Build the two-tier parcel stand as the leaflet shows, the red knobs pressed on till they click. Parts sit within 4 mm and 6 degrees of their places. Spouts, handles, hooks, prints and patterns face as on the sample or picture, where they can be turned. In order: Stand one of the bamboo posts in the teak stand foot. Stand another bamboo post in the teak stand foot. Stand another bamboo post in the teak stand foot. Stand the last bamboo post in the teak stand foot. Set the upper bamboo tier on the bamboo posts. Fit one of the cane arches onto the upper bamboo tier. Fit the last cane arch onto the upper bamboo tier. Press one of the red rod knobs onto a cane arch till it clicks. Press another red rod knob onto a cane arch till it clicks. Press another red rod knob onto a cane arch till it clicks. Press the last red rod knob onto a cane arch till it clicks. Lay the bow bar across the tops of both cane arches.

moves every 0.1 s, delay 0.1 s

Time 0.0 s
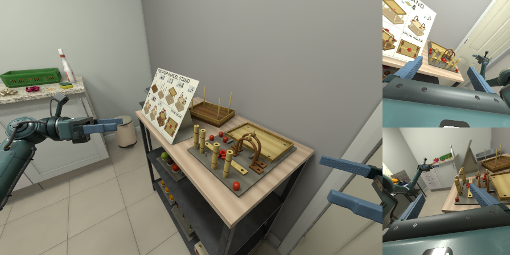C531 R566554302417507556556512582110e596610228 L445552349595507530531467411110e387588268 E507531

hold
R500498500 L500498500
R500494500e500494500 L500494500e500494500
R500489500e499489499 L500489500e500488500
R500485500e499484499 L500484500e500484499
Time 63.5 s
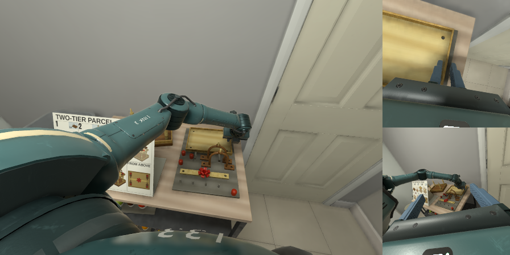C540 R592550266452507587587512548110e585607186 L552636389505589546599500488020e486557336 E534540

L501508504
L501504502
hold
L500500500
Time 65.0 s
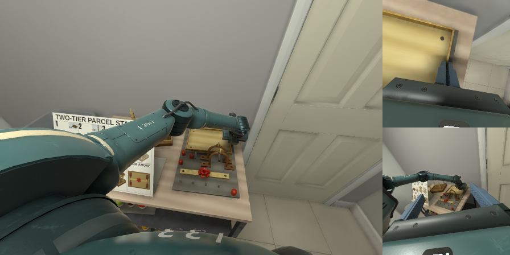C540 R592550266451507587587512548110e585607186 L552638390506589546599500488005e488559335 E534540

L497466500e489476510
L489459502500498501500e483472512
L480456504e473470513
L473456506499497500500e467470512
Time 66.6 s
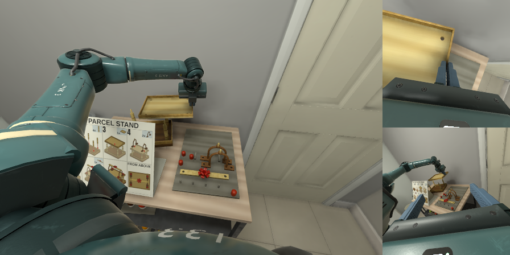C540 R592551266451507587587512548110e585607186 L497588401499589546600500503004e433530340 E534540

L449506511500496501500
L449509511500497501500
L451510510500497501500
L458512509500497501500
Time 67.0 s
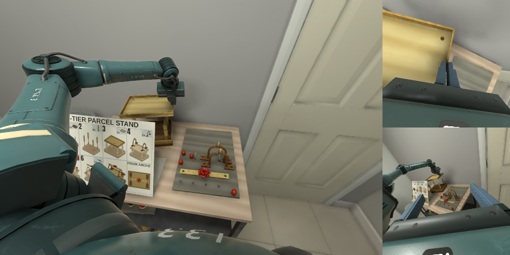C540 R592550266451507587587512548110e585607186 L474591406496589546600500508004e418532334 E534540

L467514507500497501500
L480516504
L491515501
L498509500
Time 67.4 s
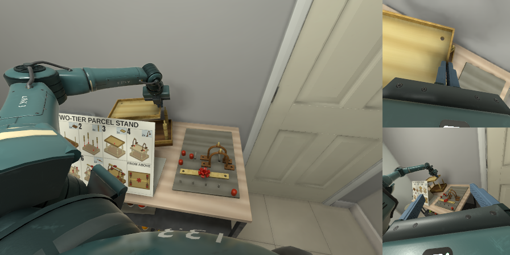C540 R592550266451507587587512548110e585607186 L460597409495589546599500512004e412535330 E534540

hold
hold
hold
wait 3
L508501500
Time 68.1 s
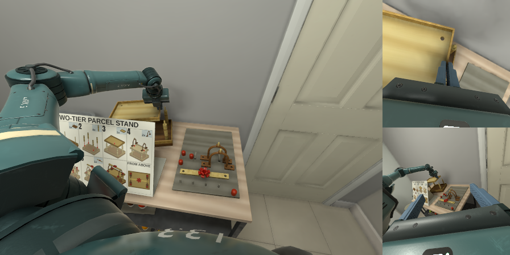C540 R592550266451507587587512548110e585607186 L459599409494589546599500512005e411536330 E534540

L516503501
L520504501500499502500
L521504501
L516505501e515496508
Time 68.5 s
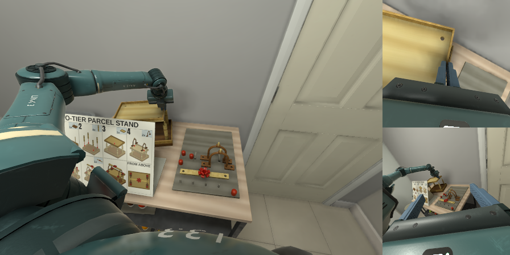C540 R592550266451507587587512548110e585607186 L465601409493589546599501513005e416536333 E534540

L508506501
L503507501
L500509500
L500510500
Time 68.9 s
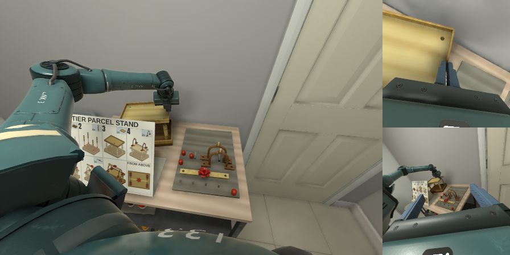C540 R592550266451507587587512548110e585606186 L470603410493589546599501513005e420535336 E534540

L500511500
L499511500
L499510500
L500505500
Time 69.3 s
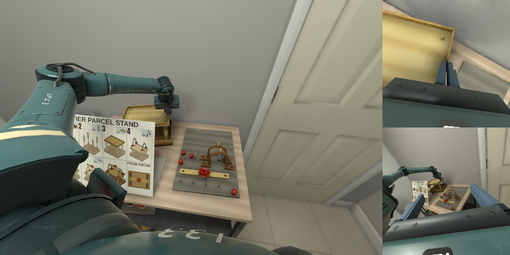C540 R592550266451507587587512548110e585606186 L469608410493589546599501513005e421537336 E534540

L500501500
hold
hold
L500500500500500500512
hold
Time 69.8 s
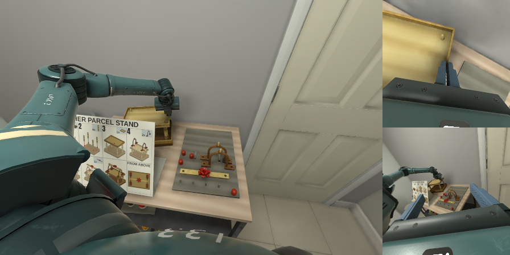C540 R592550266451507587587512548110e585607186 L469610410493589546599501513005e421537336 E534540

hold
hold
L500496498
L501489494
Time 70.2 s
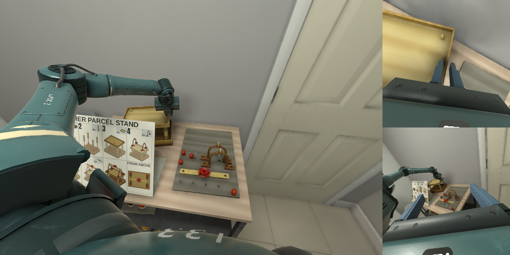C540 R592550266451507587587512548110e585607186 L469610410493589546599501513017e421537336 E534540

L504482487500501500506
L510477480500502500500
L520480475499505500500
L530489470498511500500
